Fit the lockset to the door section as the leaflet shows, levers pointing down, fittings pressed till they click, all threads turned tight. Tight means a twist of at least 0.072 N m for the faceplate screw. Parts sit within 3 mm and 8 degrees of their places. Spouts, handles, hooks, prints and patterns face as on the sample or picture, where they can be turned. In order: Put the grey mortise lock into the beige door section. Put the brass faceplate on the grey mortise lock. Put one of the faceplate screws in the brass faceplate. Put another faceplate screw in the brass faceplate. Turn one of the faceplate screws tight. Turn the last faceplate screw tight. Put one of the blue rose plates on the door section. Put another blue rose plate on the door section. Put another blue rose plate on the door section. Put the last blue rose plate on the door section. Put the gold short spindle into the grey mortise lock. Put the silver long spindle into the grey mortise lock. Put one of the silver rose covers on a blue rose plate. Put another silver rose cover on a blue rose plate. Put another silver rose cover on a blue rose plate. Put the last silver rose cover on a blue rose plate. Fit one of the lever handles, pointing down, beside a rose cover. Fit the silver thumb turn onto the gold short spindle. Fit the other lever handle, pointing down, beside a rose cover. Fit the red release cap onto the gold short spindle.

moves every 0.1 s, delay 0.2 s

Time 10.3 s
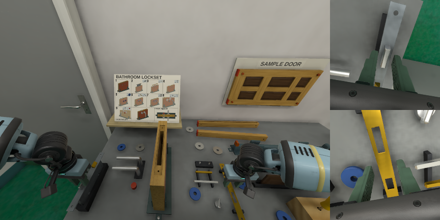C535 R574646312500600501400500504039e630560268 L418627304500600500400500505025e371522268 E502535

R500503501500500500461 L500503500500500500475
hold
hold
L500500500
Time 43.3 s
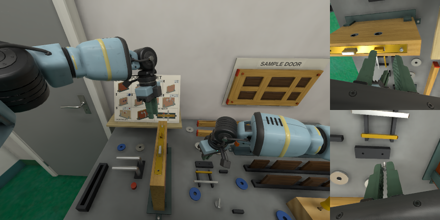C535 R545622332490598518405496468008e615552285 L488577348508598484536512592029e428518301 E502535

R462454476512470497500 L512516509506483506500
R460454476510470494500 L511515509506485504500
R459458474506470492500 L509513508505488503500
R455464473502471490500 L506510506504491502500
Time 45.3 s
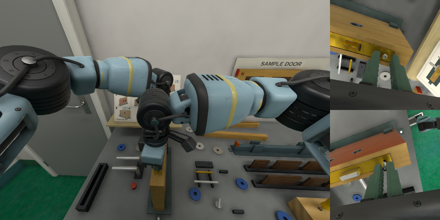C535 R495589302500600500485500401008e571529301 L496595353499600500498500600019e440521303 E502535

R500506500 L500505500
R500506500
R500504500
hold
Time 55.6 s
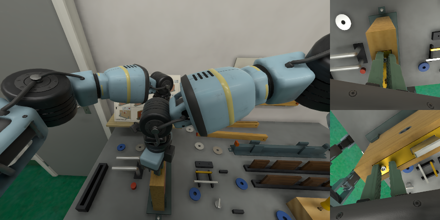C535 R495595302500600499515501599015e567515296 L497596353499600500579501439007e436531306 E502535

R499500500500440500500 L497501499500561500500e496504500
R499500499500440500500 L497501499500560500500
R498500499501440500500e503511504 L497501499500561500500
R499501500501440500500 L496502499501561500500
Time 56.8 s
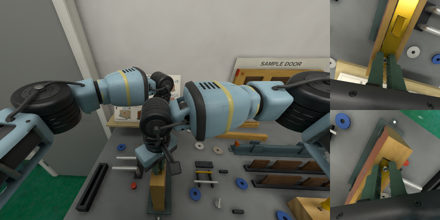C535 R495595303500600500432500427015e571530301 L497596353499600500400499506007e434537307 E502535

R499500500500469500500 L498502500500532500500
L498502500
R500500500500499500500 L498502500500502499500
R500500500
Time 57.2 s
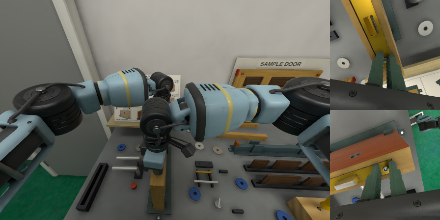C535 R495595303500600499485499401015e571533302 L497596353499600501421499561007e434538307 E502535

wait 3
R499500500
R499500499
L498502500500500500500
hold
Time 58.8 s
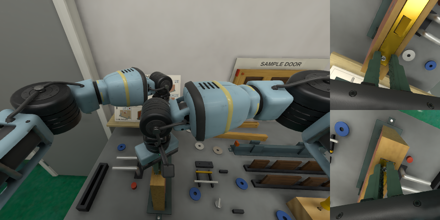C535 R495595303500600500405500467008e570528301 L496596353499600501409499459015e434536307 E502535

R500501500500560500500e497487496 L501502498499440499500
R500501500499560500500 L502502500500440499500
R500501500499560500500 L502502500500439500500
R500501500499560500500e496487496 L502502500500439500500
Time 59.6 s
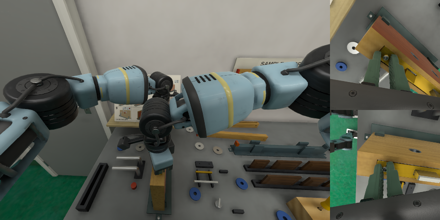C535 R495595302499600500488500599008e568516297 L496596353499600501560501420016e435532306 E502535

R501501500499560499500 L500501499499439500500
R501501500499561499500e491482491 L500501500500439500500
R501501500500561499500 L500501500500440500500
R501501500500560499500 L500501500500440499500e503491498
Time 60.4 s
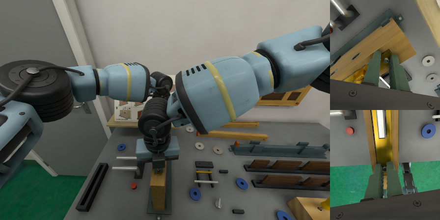C535 R495595302499600500600501500008e561503290 L496596353499600501573500568015e437526304 E502535

R501501500500524499500 L501501500500476500500
R501501500500477499510 L501501500501524500485
R501501500500448500507 L501501500501552500500
R501500500500439500500 L499501500500560500500
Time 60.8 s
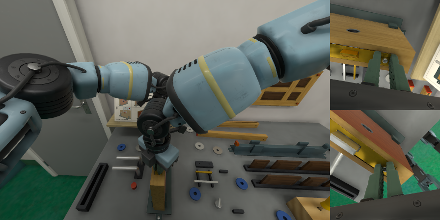C535 R495595303500600500581500441008e557498286 L497597353499600500518500598015e439524304 E502535

R499500500500438500500 L499501499500561500500
R499500500500440500500e511519512 L499502499500561500500e497507502
R499500500501441501500 L499502499500562500500
R499500500501440501500 L498502499500562501500
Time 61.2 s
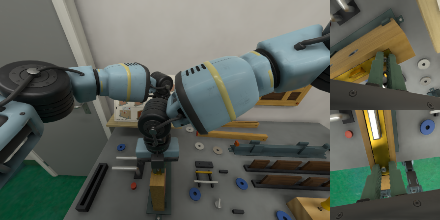C535 R495595302500600499599500514015e562505291 L496596353499600501580500559008e437527305 E502535

R499501500500439500500e507518509 L498502499500562501500
R499500500500440500500 L498502499500561500500
R499500499500440501500 L498502499500561500500
R500501499500441501500e506515506 L497502499500561500500
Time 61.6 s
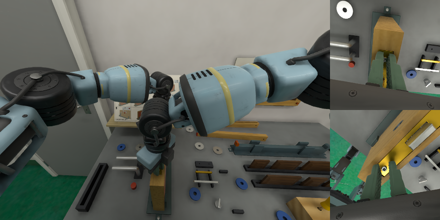C535 R495595303500600500551500586015e566513295 L497596353499600500596501474008e436530305 E502535

R500500500501440500500 L497502499500562500500
R499500500501439500500 L497502499500562500500
R498500500500440500500 L497502499500562500500e496504501
R499500500500440500500e503512504 L497503499500562500500
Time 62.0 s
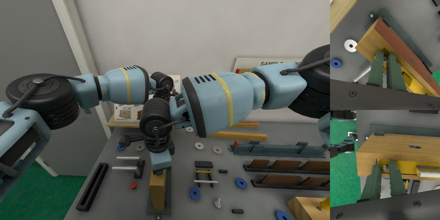C535 R495595303500600500465500594015e568519298 L497597353499600501540501408008e435533306 E502535

R499500499500440501500 L497503499500562500500
R499500500501440501500 L497503499500562500500
R499501500501441500500e502510503 L497503500500561500500
R499500500501442500500 L497503500500560499500
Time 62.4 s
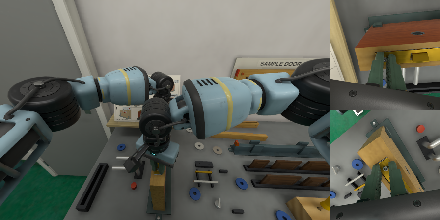C535 R495595303500600500405500530015e570525300 L497596353499600500453500412008e435535307 E502535

R499500500500442500500 L497503500500559499500
R500500500500443500500e501508502 L497503500500559500500
R500500500501443500500 L497503500500559500500
R499500500501442500500 L497503500500559500500e497503500
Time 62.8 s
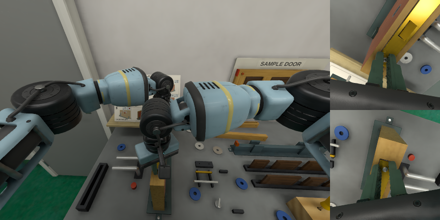C535 R495595303500600499422499438015e571531301 L497596353499600501401499490008e434538307 E502535

R499500500500453500500 L497503500500548500500
R500500500500476500500 L498503500500525499500
R500500500 L498503500500508499500
R499500500
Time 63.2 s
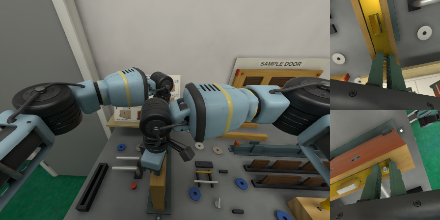C535 R495595302500600499484499401015e571534302 L497596353499600501419499559008e434538307 E502535

L498503500500501500500
R499500500500511500485 L498503500500490500510
R500500500500533500500 L498503500500468500507
R500500500499550500500e499491498 L498503500500450500500
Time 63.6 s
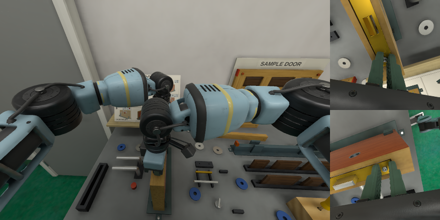C535 R495595302500600500484500401013e571533302 L497596353499600501420499560008e434538307 E502535

R500500500499557499500 L497503500499443500500
R500500500499558499500 L499503498499442500500
R500500500499558500500e499490498 L500502498499442499500
R500500500500557500500 L500502498499442499500e500495500
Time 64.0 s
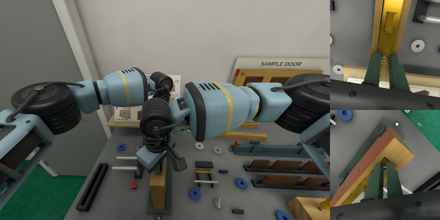C535 R495595303500600500429500429008e571531301 L496596353499600501400499503015e434538307 E502535

R500500500500558500500 L500502499499441499500
R500500500499560500500 L501502499500440500500
R500500500499560500500e497487496 L501502500500439500500
R500500500499560500500 L501502500500439499500
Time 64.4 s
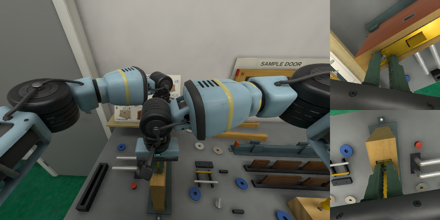C535 R495595303500600500400500508008e570526300 L496596353499600501433500426014e434535307 E502535

R500500500499560499500 L501502500500440499500
R500500500499560499500 L501502500500440499500
R500500500499560500500e495486495 L502502500500440499500
R500500500500560500500 L502502501500439500500e504493499
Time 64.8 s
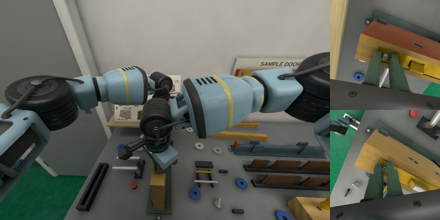C535 R495595303500600500454500589008e569520298 L496596353499600501528501404014e435533306 E502535

R501501500500560499500 L500502500499440500500
R501501500499560499500e493484493 L500502499499439500500
R501501500499560499500 L500502499499440499500
R501501500499560499500 L500502499500440499500
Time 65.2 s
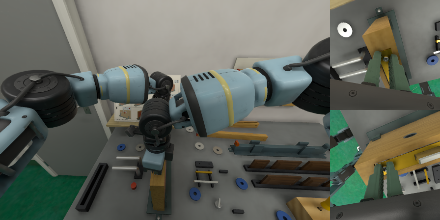C535 R495595302500600500541500591008e566513295 L496596353499600501593501462015e436530306 E502535

R501501500499560500500e489482490 L500502499499440500500
R501501500500560500500 L501502499499439500500
R501501500500561499500 L501502499499439499500
R501501500499561500500 L502501499499440499500e504490497
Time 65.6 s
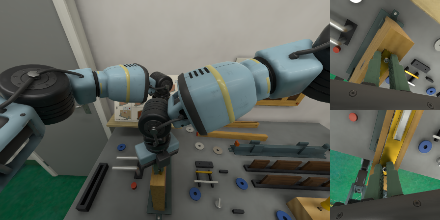C535 R495595303500600500593500536008e563507292 L496596353499600501592501538015e437528305 E502535

R501501500499560500500 L502501500499440500500
R501501500499549500500 L502501499500451500500
R501501500500506500500 L502501500500494499500
R501501500500463500510 L501502500500537500486
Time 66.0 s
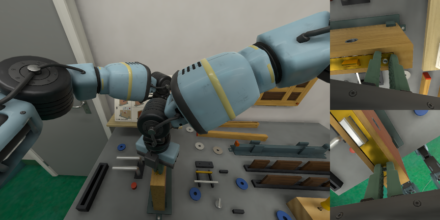C535 R495595302500600500581500442008e556498286 L496596353498600500518500598015e439523304 E502535

R501500500500444501507 L500502501501556500500
R501500500500439501500e514518513 L499502502501561500500
R499500500500439501500 L498502500500561500500
R498500500500439500500 L498502500500562500500
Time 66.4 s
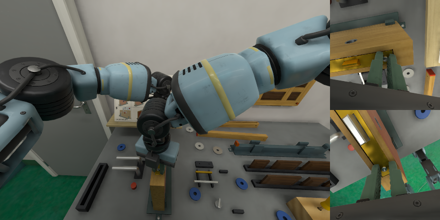C535 R495595302500600500597500477015e560502289 L497596353499600501555500584008e438526304 E502535

R499500500500440500500 L498502500501562500500
R499500500501441501500 L498502500501561500500e496505501
R499500500501440501500 L498502500500561500500
R499501500500440500500e506515507 L498502500500561500500
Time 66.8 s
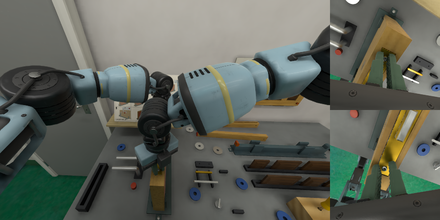C535 R495595302500600500570500571015e566512295 L497596353499600501600501498008e436530305 E502535

R500501500500440500500 L498503500501561500500
R500500500500440501500 L498503500501562500500
R499500500501440501500e504512504 L498503500500562500500
R499500500501441500500 L498503499500561500500
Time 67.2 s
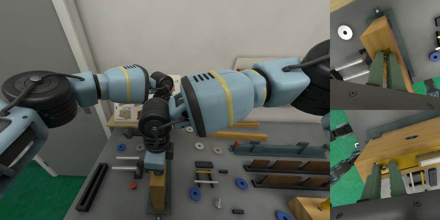C535 R495595302500600500488500599015e569519298 L497596353499600501561501421008e435532306 E502535

R499500500500440500500 L498503499500561500500
R500501500500440500500 L498503499500562500500
R500500500501440500500e503511503 L498503499500563500500e497504501
R499500499501440500500 L498503499500562500500
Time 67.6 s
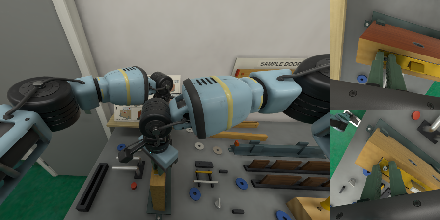C535 R495595303500600500422500562015e569523299 L497596353499600500488500401008e435535306 E502535

R499500499500441500500 L498503499500560500500
R499500500500442500500e502509502 L498503499500559500500
R500500500501443500500 L498504499500559500500
R499500500501443501500 L497504499500559500500
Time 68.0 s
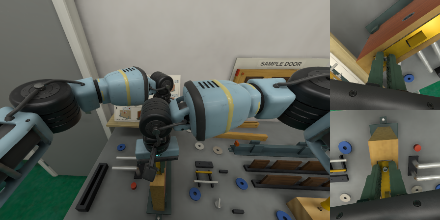C535 R495595302500600500402500478015e570529301 L497596353499600501415499448008e435536307 E502535

R499501500500443500500 L497504499500559500500
R499500500500444500500e500506502 L497504499500557500500
R499500500500462500500 L497504499500540500500e496501500
R500500500500484500500 L497504499500518500500
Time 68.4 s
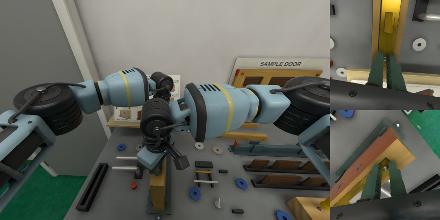C535 R495595303500600499462500408015e571533302 L497596353499600501408499539008e434539307 E502535

hold
hold
R499500500500524500485 L497503499500477500510
R499499500500548500500 L497503499499453500507
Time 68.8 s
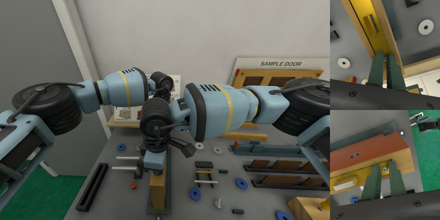C535 R495595302500600499486499401015e571533302 L497596353499600501421499561008e434538307 E502535

R500499499500557499500 L497503499499444500500
R500499500499557499500e498488497 L497503499499442500500
R500500500499557500500 L499503498499442500500
R500500500500558500500 L500503498499442499500
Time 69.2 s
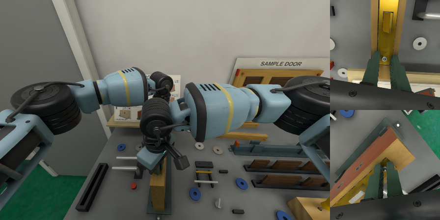C535 R495595302500600500435500424008e571532301 L497596353499600501401499512018e434537307 E502535

R500500500500559499500 L500503499500441499500
R500500500499559499500e497488497 L500503499500440500500
R500500500499559500500 L501503499499440500500
R500500500500560500500 L503503499499439499500
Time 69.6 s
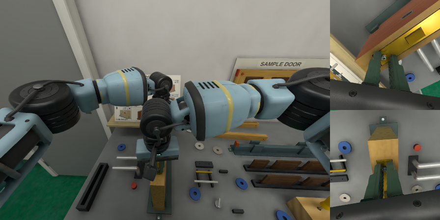C535 R495595303500600500400500500008e570528301 L496596353499600501427500432015e434536307 E502535

R500500500499561500500e496486496 L502503500500439499500e501494499
R500500500499561500500 L501503500500439499500
R500500500499561500500 L500503500500439500500
R500500500499560500500 L502502500500440500500
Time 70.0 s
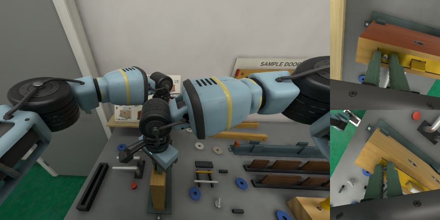C535 R495595303500600500437500577008e569522299 L496597353499600501507501400015e435534307 E502535

R501500500499560500500e495484494 L501502500500439499500
R501500500499560500500 L501502501500440499500
R501500500499561500500 L500502500499440500500e503492498
R501501500499561500500 L500502499499439500500
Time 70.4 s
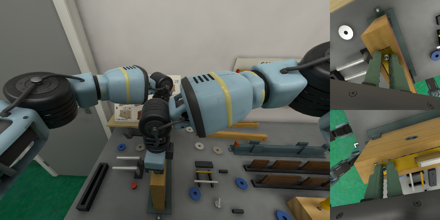C535 R495595303500600500521500598008e567516297 L496596353499600501583501444015e435532306 E502535

R501501500499561500500 L501502499500439500500
R501501500499561500500e490482490 L501502499500440499500
R501501500499560500500 L501502499499440499500
R501501500499560500500 L502502499499440499500
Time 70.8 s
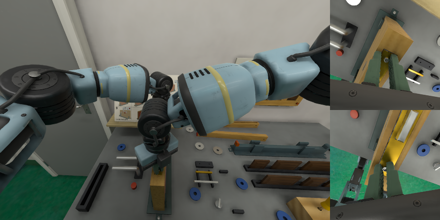C535 R495595303500600500594500533008e563506292 L496596353499600501591501541015e437527305 E502535

R501501500499561500500 L502502500499440500500
R501501500499560500500 L502502499499441499500
R501501500500525500500 L502502499500475499500
R501501500500477500510 L502502499500523500486
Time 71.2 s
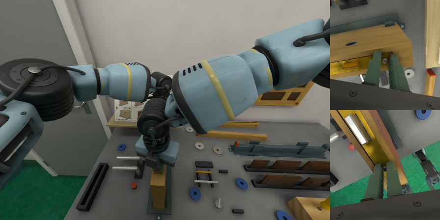C535 R495595303500600500590500457008e559501288 L496597353499600501536500593014e438525304 E502535

R501500500500448501507 L502502499500552500500
R500500500500440501500e514518513 L500502499500560500500
R499500500500439500500 L500502499500562500500e497507502
R499500500500439500500 L500503498500562500500
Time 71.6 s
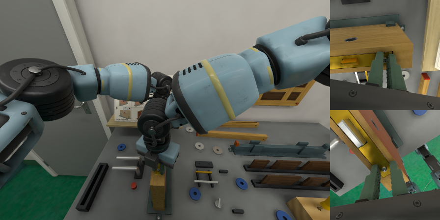C535 R495595302500600500595500468016e560502289 L496597353499600501546500589008e438526304 E502535

R499500500500439501500 L500503498500562500500
R499501500500439501500 L499503498500562500500
R499500499501440501500e507515507 L498503497500562500500
R499500499501440501500 L498503497500562500500
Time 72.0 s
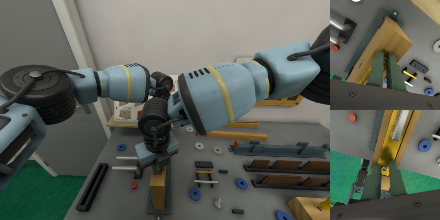C535 R495595302500600499583500555015e565510294 L497596353499600501598501519008e437529305 E502535

R499500499501440500500 L497503497500563500500
R499500500500440500500 L497503498500562500500
R499500500500440500500e504513505 L497503498500562500500e496505501
R499501500500440500500 L496503498500562500500
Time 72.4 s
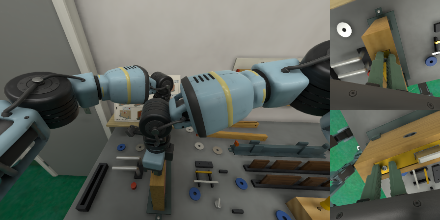C535 R495595303500600500509500600014e567518297 L497597353499600501576501435008e435532306 E502535

R499500499500440501500 L496504498500562500500
R499500500501440501500 L496504499500562501500
R499500499501440500500e502510503 L496504499501561501500
R499500499500442500500 L496504500501560500500
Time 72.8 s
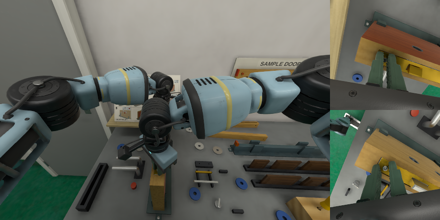C535 R495595303500600499428500569015e569524299 L497596353500600500497500400008e435535306 E502535

R499500500500443500500 L496504500500559500500
R499501501501443500500e502508502 L496504500500559500500
R499500501501443500500 L496504501500559500500
R499500500500443500500 L496504501500559500500e497503501
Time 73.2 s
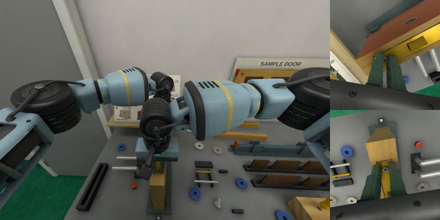C535 R495595303500600499401500488015e570529301 L497596353499600500421500439008e434537307 E502535

R500500500500443500500 L497504501500559500500e497502500
R500500501501443500500 L497504501500559500500
R500500501501452500500 L497504501500550500500
R499501500500473500500 L498504501500528499500
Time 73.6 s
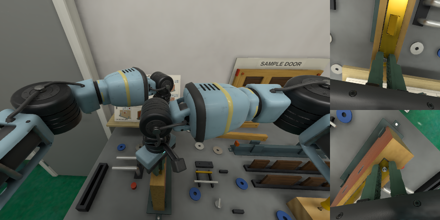C535 R495595302500600500453500412015e571533302 L497596353499600501405499530008e434538307 E502535

hold
hold
hold
R500500501500524500485e500494499 L498504501500478500510
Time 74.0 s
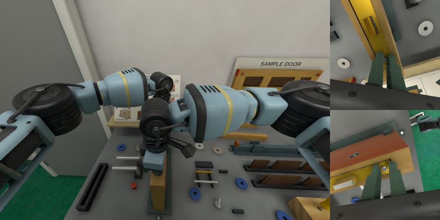C535 R495595302500600500485500401015e571535302 L497596353499600500420499560008e434539307 E502535

R500500501499547500500 L498504501500454500507
R500500500499556500500 L497504501500444500500
R500500500499557500500e499490498 L497503502500442499500
R500500500499557500500 L499503501499442499500
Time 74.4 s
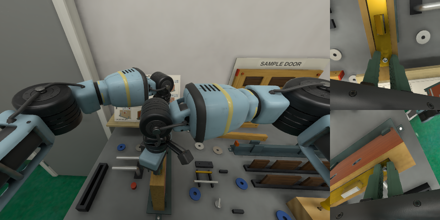C535 R495595303500600500453500412008e571533302 L497596352499600501405498532015e434538307 E502535

R500501500499558500500 L500503499499442500500
R500501500499558500500e498490497 L500503499500442500500e501495499
R500501500499557500500 L500503499500443500500
R500501500499558500500 L501503499500442499500
